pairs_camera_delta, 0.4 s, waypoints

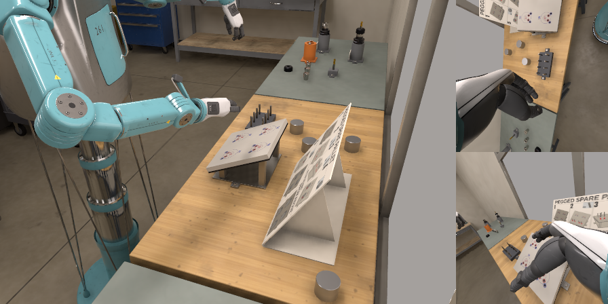R -38 -136 1122, -9 -7 99, 100 -4 9, 96, tips 15 -12 123, 21 106 124, 4 106 125. L 19 -478 1514, -3 37 93, -62 -73 28, 18, tips 15 -31 124, 21 -63 126, 4 -63 125. Base. Camera 1620, -3 -84 -53

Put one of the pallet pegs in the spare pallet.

R: position x=+0 y=+0 z=+0 | L: position x=+42 y=-10 z=-91 rotation rx=-29.0 ry=-6.1 rz=-12.2 grip=-1 thumb thumb_x=+0 thumb_y=+0 thumb_z=-1 index index_x=+0 index_y=+0 index_z=-1 middle middle_x=+0 middle_y=+0 middle_z=+0
